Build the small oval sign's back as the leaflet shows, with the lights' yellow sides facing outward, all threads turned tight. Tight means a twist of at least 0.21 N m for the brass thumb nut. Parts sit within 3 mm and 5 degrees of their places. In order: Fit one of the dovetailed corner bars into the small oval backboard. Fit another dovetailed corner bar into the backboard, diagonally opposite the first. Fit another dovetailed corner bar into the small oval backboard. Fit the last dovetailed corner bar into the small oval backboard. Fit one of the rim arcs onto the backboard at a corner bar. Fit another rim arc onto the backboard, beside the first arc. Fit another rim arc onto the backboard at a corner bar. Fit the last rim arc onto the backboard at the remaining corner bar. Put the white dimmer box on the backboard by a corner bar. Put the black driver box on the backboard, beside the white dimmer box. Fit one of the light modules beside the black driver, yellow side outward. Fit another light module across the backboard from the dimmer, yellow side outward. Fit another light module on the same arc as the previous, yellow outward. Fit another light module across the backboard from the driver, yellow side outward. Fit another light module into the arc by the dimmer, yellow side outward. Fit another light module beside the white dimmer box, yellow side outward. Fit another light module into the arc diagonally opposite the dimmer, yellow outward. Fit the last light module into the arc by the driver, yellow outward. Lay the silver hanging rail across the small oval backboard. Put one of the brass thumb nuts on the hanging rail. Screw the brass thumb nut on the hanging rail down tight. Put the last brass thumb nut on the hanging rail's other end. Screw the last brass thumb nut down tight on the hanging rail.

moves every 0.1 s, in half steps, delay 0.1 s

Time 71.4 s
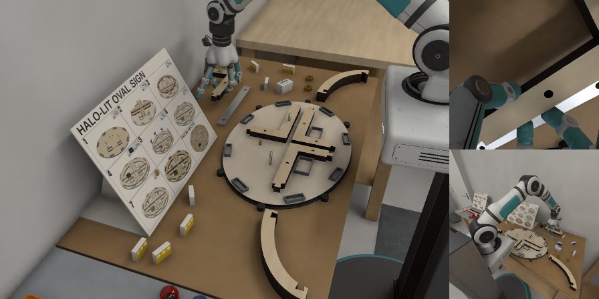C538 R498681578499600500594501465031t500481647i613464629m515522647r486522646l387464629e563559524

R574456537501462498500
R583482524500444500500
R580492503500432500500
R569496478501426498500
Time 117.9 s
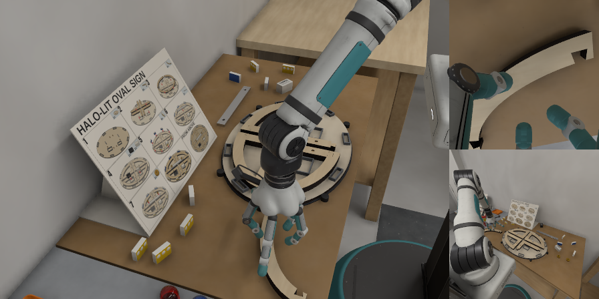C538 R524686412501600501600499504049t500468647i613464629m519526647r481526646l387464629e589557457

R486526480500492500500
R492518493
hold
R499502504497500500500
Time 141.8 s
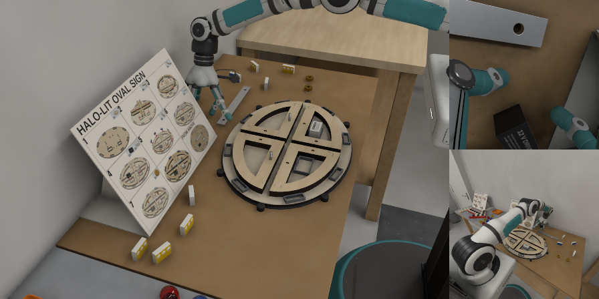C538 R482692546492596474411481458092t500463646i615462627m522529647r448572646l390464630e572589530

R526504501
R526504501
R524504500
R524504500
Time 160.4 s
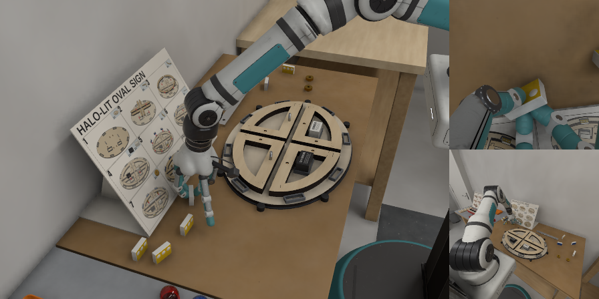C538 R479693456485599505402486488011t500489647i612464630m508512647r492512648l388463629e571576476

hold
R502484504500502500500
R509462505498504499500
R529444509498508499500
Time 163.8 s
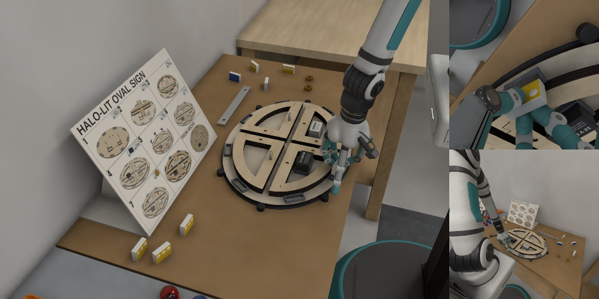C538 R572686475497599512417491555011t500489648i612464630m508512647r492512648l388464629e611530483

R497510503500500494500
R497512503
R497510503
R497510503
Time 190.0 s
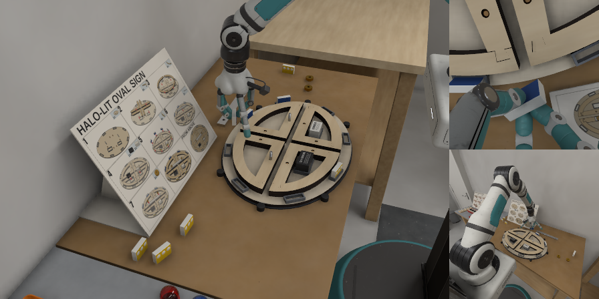C538 R505680518499600508400499505011t500489646i612464629m508512647r491512647l388464629e582553504

R483524425497506500500
R488532453
R493532475498502499500
R495524490
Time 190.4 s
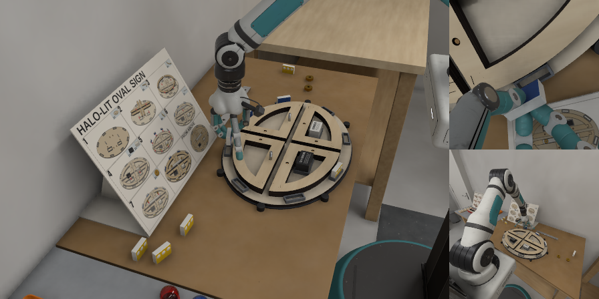C538 R502684503500600508400499509011t500489646i612464629m508512647r491512647l388464629e579557498

R496510499499500502500
hold
hold
hold
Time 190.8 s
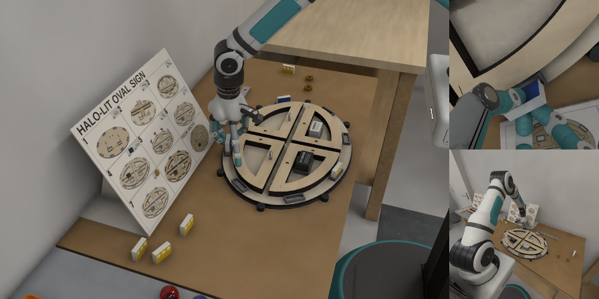C538 R502686502499600507400498509011t500489646i612464629m508512647r491512647l388464629e578557498

hold
R499504504499500502500
R500506503499500504500
R500508503498500506500
R499512502
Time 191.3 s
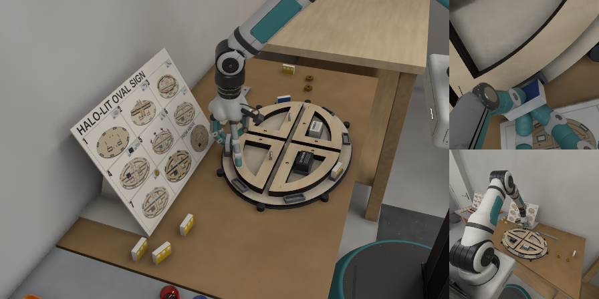C538 R502686502497600507401496510011t500489646i612464629m508512647r491512647l388464629e579557498

R497514503
R497514503
R499514504
R500514503
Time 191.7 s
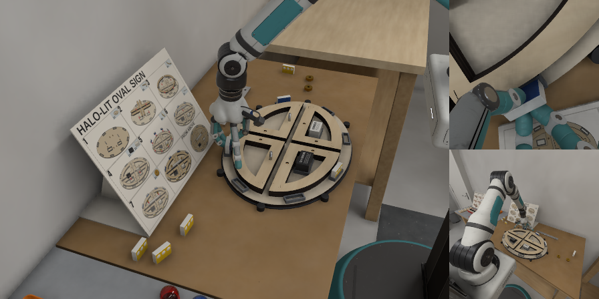C538 R502689502496600506401495510011t500489646i612464629m508512647r491512647l388464629e578558499

R499512502
hold
Rt500501501m500499500r501499500
Rt500502501m501499499
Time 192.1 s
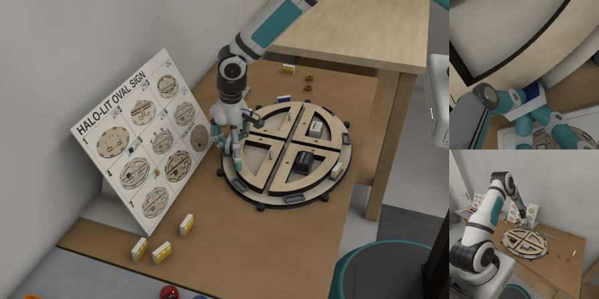C538 R502690502496600506401495510011t500489646i612464629m508512647r491512647l388464629e578558499

Rt500503502r502498500
Rt500497501m505505500r496505500
Rt500492500m505505500r495506500
Rt500490499m505505500r494505500
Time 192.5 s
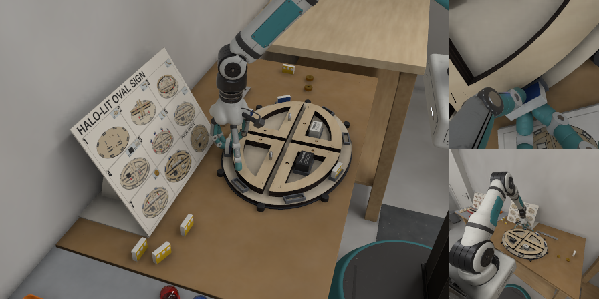C538 R502689502496600506401495510016t500489648i612464629m511515647r490515648l388464629e578558499

Rt500490499m503504500r496504500
Rt500488499m500501500r499501499
Rt500489501m498499500r501499499
Rt500492505r502499500
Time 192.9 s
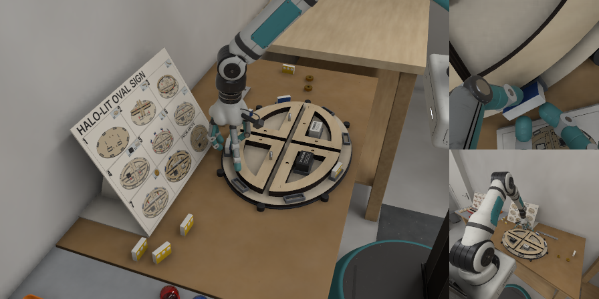C538 R501690502496600506401495510027t500482643i612464629m514519647r486519647l388464629e578558499

Rt500502504
Rt500507502
Rt500506501
hold
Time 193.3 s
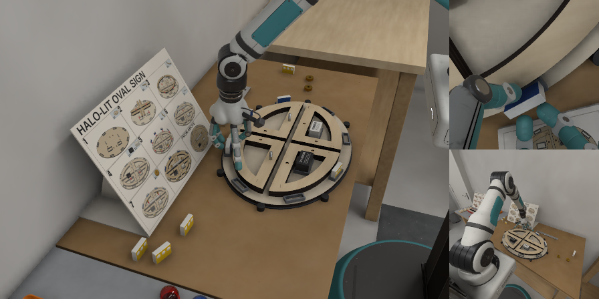C538 R502689502496600506401496510023t500485646i612464629m512518647r487518647l388464629e578558499

hold
R499508504
Rt500496501m498497499r502497499
R502490507500502500500t500488501m500499499r500499499
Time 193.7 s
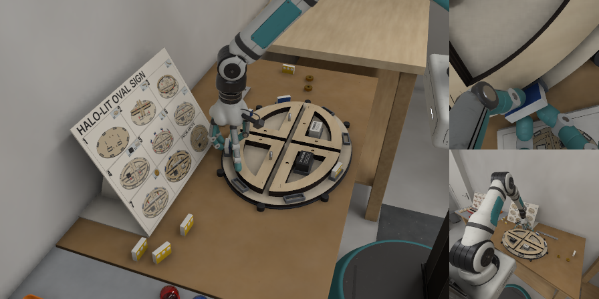C538 R502690502496600506401496510020t500489645i612464629m512518647r487518647l388464629e578559499

R504468511500504500500t500486502
R512460535500512500500t500488501m501501500
R528468569497522500500t500498500
R541486596497530500500t500503500
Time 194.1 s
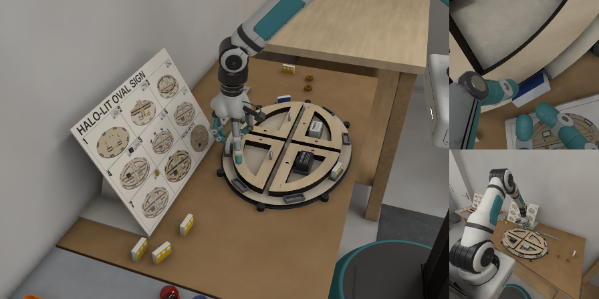C538 R504683507496600506401495516028t500475647i612464629m512517646r488517646l388464629e582553502

R546496609497538500500
R546502612497544500500
R545502610497548500500
R546502609499550502500
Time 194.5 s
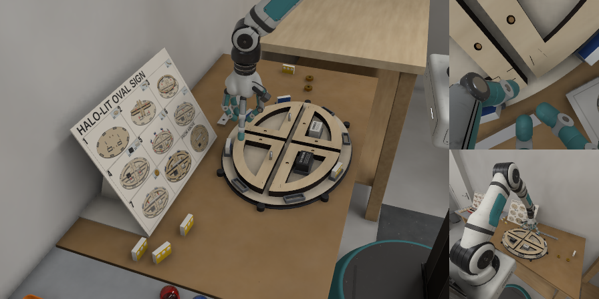C538 R514682530497600505410495544026t500479647i612464629m512517646r488517646l388464629e587550513

R546504609499552502500
R547504607497556500500
R546504609497558500500
R544504607497558500500
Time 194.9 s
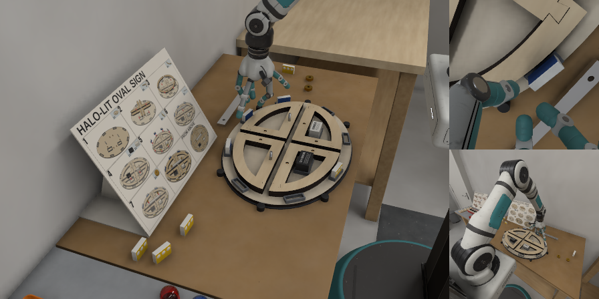C538 R525681553498600504435496576026t500479647i612464629m512517646r488517646l388464629e592549525

R544504607497556500500
R544504607498556499500
R546504609500558500500
R546504609500556500500
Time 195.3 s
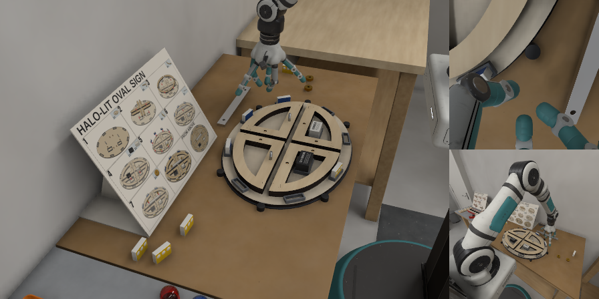C538 R535682575499600502473497596026t500479647i612464629m512517646r488517646l388464629e596551536

R546504609497554500500
R546504609498552499500
R546504609498548499500
R544504607500544500500
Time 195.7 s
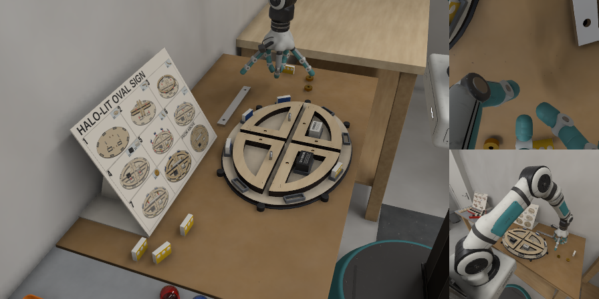C538 R546682598499600501513499599026t500479647i612464629m512517646r488517646l388464629e601557547

R541506602500538500500
R536510590500530500500
R529514576501524498500
R522522557500516497500
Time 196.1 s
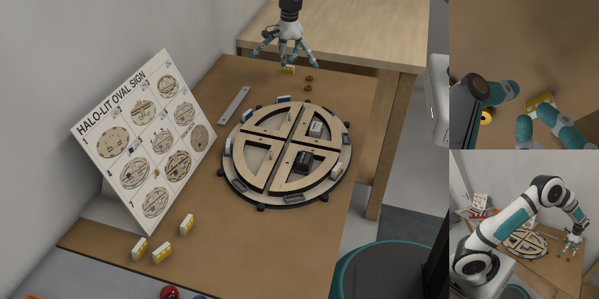C538 R555682618499600500539500592026t500479647i612464629m512517646r488517646l388464629e605564557

R514526539500510500500
R506522524
R501512511
hold
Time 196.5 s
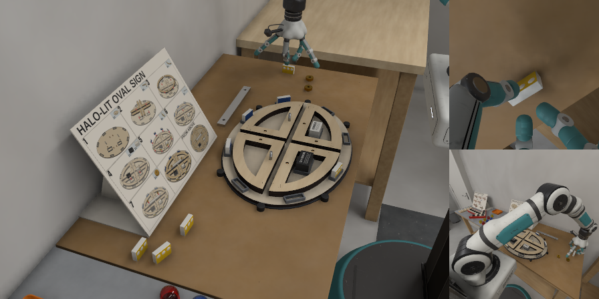C538 R558686625500600500545500589026t500479647i612464629m512517646r488517646l388464629e606568560

R497504503
hold
R498510506
R498518506498502499500
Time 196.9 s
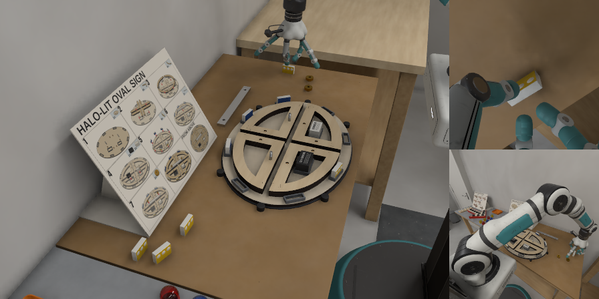C538 R558687625500600501545500589026t500479647i612464629m512517646r488517646l388464629e606568560

R496524505
R497528503
R497526503
R499520504
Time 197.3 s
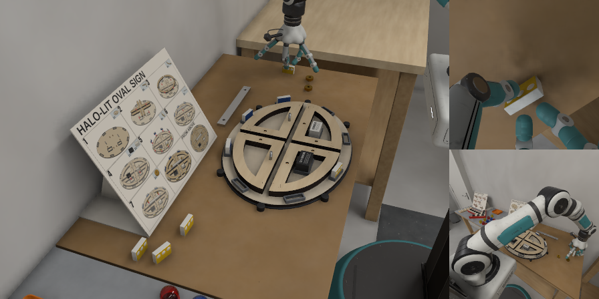C538 R558691625500600500545500589026t500479647i612464629m512517646r488517646l388464629e605571561

R498512506
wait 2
Rt500502499m500499500r500499500
Rt500511500m496494500r504494500
hold
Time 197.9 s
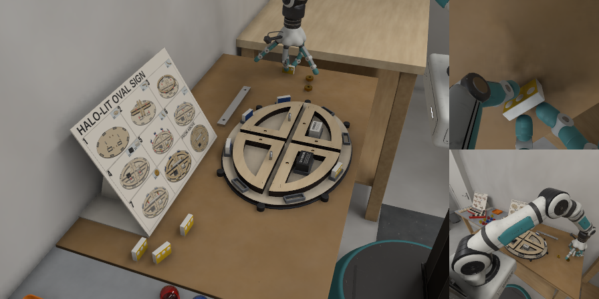C538 R558692625500600500545500589025t500480647i612464629m512517646r488517646l388464629e605572561

hold
hold
R497504503t500505498m498497499r503497499
Rt500507497m497496499r504495499
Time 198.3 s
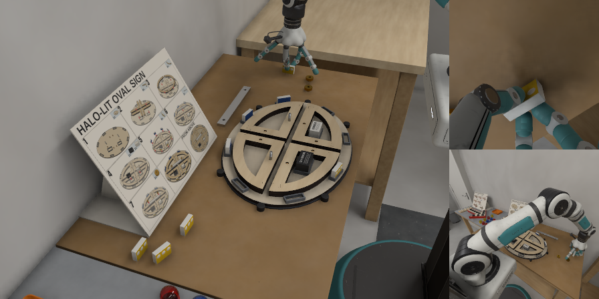C538 R558692625500600500545500589013t500487648i612464629m509513647r490513647l388464629e605572561

Rt500509496m496495498r505494499
Rt500510495m496494497r505493498
Rt500511494m496493496r504492496
Rt500511492m496492494r502493495
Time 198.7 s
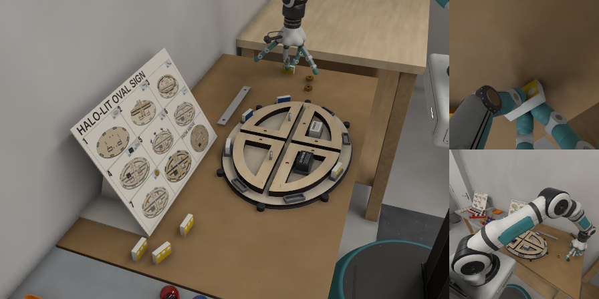C538 R558692625500600500545500589011t500489648i612464629m509513648r492513649l388464629e605572561

hold
hold
R499484502500492500500
R502464491500480500500
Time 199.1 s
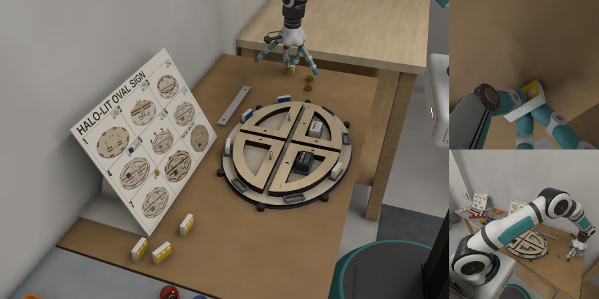C538 R558692625500600500545500589011t500489646i612464629m508513646r492513647l388464629e605571561

R509456465500458500500
R516462439500440500500
R521476423500424500500
R524490417499414502500
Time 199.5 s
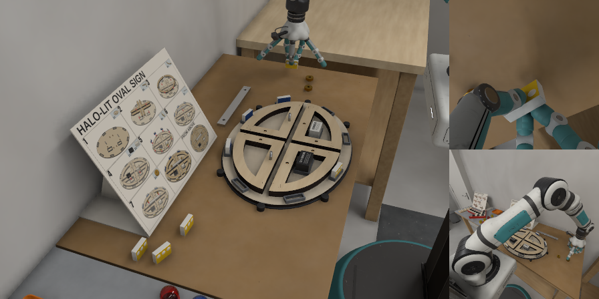C538 R561683615499600501511499599011t500490646i612464629m508513646r492513647l388464629e608557553

R524500420497410500500
R523502425500410500500
R522504426500408500500
R520504425500406500500
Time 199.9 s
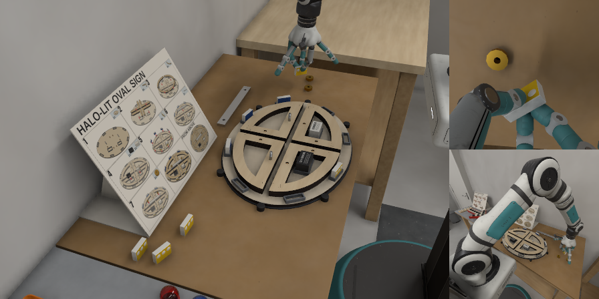C538 R566682597498600501447498585011t500490646i612464629m508513646r492513647l388464629e611547545

R522504426499408502500
R522502426499408502500
R522502426502408501500
R521504423502408501500
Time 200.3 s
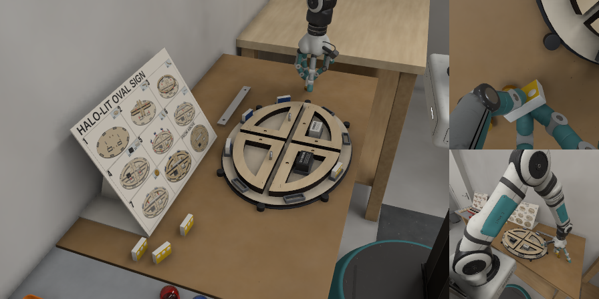C538 R571682580497600500405497531011t500490646i612464629m508513646r492513647l388464629e614539537

R523506419502412501500
R524506420502418501500
R523508425500430500500
R521512433500444500500
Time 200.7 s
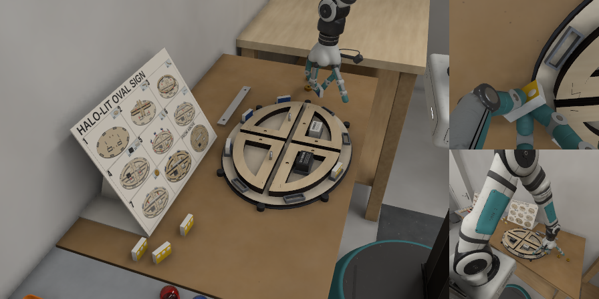C538 R577682563496600500405496468011t500490646i612464629m508513646r492513647l388464629e616534529

R515518449499462502500
R509522468499478502500
R502518486
R500508497498498499500
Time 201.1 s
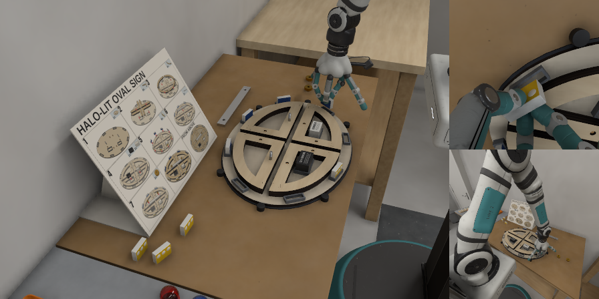C538 R580685552496600499416496446011t500490646i612464629m508513646r492513647l388464629e615533527

hold
R499502504500500500500
hold
R497504503
R497506503499500502500
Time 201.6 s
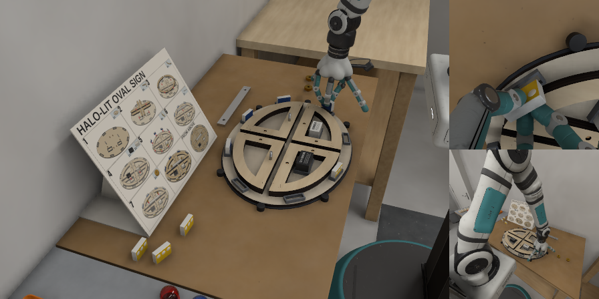C538 R580685552496600498416496445011t500490646i612464629m508513646r492513647l388464629e615533527

R497508503497498503500
R500510503
R500512503
R499514502
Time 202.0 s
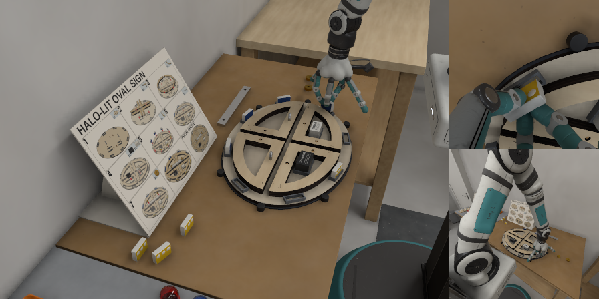C538 R580687552494600497417494445011t500490646i612464629m508513646r492513647l388464629e615534528

R497512503
R497512503
R499512504
R499514504t500500501m500498500r499498499
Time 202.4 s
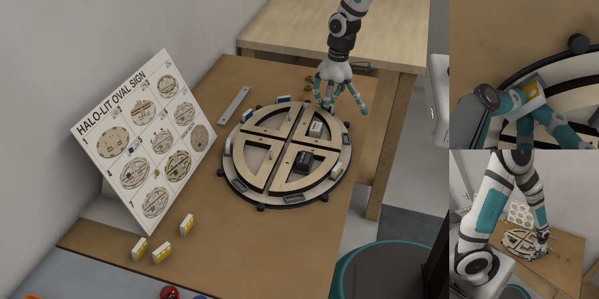C538 R580688552494600497417494445011t500490646i612464629m509513646r492513647l388464629e614535529

R496516505t500500502m499497500r498497499
R499502504t500501502m499496500r497495499
R500496503t500504500m499495500r497495499
Rt500507497
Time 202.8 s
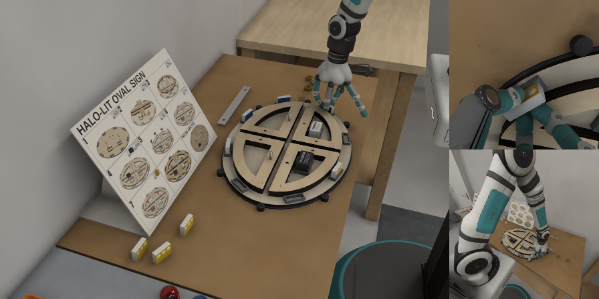C538 R580689552494600497417494445012t500487649i612464629m508512647r491512647l388464629e614535529

Rt500510494m499495498r499495499
R497504503
hold
R497504503t500503497m501500498r502500499
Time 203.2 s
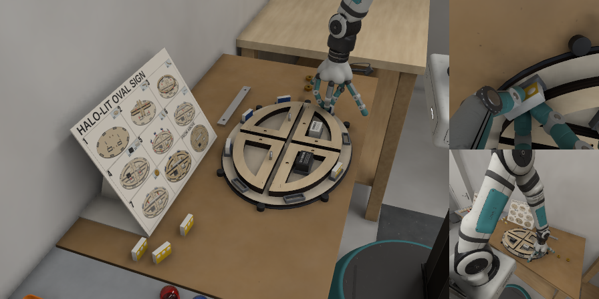C538 R580689552494600497417494445011t500488648i612464629m508512648r490511647l388464629e614535529

R497506503t500504496m502501498r504500498
R499510504t500506495m503501499r505500498
R499510504t500508495m502499499r504498498
Rt500509496m501497499r502496498
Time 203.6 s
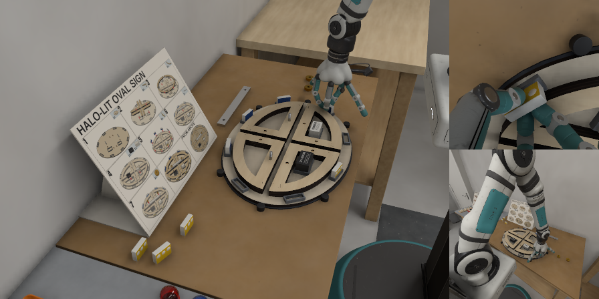C538 R580690552494600497417494445012t500489646i612464629m509514646r493513646l388464629e613536530

Rt500509496m500495499r501494498
hold
Rt500500501m499498500r499498500
R497506503500500500500t500501500m500499500r500499500
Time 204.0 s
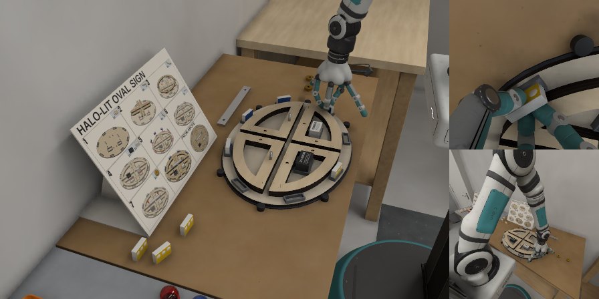C538 R580690552494600497417494445012t500489647i612464629m509513647r493513647l388464629e613536530

Rt500501499m500501500r500501500
R499504502t500501499m501502500
Rt500500499r499502500
R497502503m502502500
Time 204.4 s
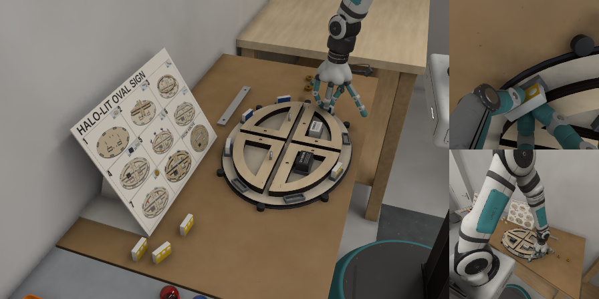C538 R580690552494600498417494445013t500488647i612464629m509514646r493513647l388464629e613536530

R497498503t500498499m503504500r498504500
R497484503t500492499m505507500r495506500
R500468503t500491499m504505500r495504500
R500460503t500494500m502502500r497501500
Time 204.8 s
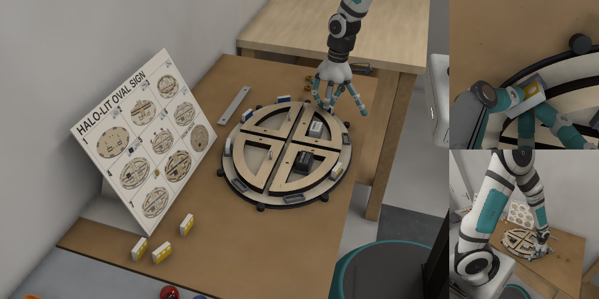C538 R579687552494600498417494445023t500483646i612464629m513518646r490518646l388464629e616533527

R500458503m500499500
R497464503m499498500
R497472503
R497486503
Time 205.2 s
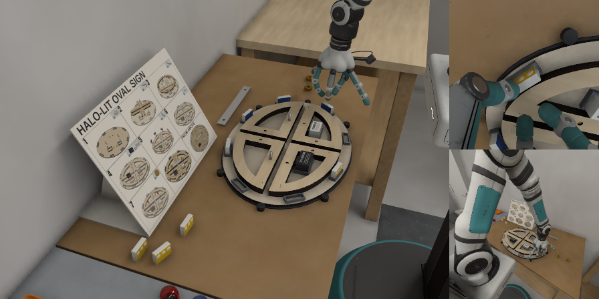C538 R580678552494600498417494445027t500479646i612464629m513518646r488518646l388464629e622529522

hold
hold
hold
B502505500
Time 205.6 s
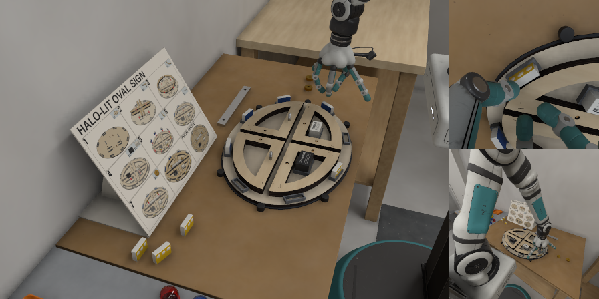C538 R580676552494600498417494445027t500479646i612464629m513518646r488518646l388464629e622528522

B505515500
R497502500 B508528500
B512539499
B515548499
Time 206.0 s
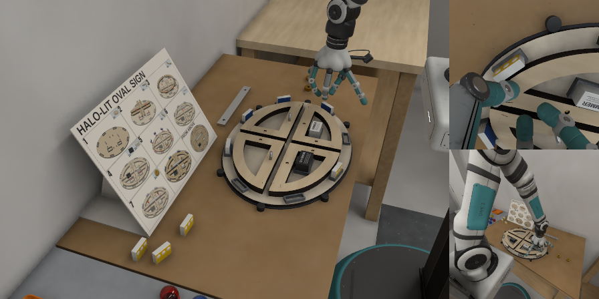C538 R573676543494600497417494445027t500479646i612464629m513518646r488518646l388464629e616528512

B516554499
B517559499
B519562499
B520562500
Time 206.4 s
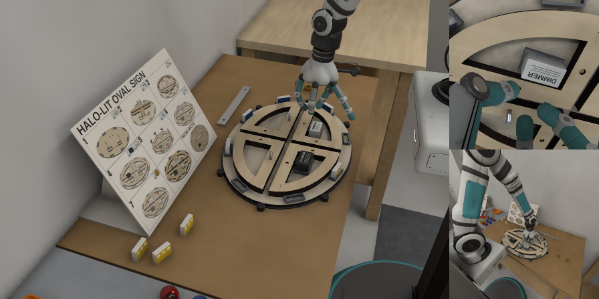C538 R560677522494600497417494445027t500479646i612464629m513518646r488518646l388464629e603527488

B520559501
B519554501
B517547501
B513539501
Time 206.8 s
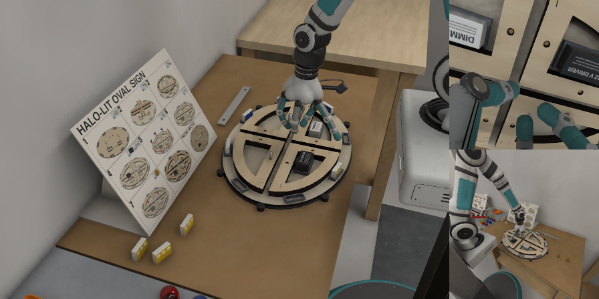C538 R545677500494600498417494445027t500479646i612464629m513518646r488518646l388464629e589527467

B509528500
B506516500
hold
hold
